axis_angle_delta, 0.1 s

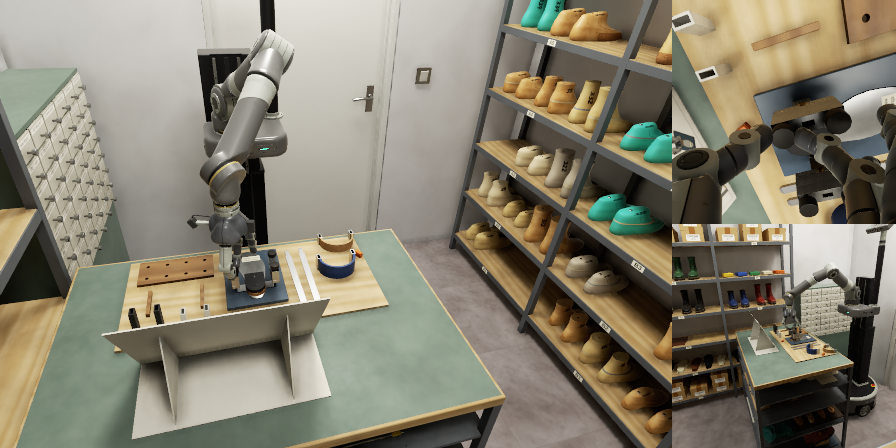R 665 -64 126, 1 0 -100, -94 35 -1, 19, tips 0 -23 176, 30 98 176, 0 20 178, -30 95 176. Base. Camera 1594 -71 858, -80 25 -55, 27 96 4

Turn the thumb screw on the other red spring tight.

position: 0.0 0.0 0.0; rotation: -0.06 0.24 0.97 0.3; gripper: 2.3; thumb: 0.0 -0.2 0.0; index: 0.0 0.0 0.0; middle: 0.0 0.2 0.0; ring: 0.0 0.0 0.0
base: 0.0 0.0 0.0
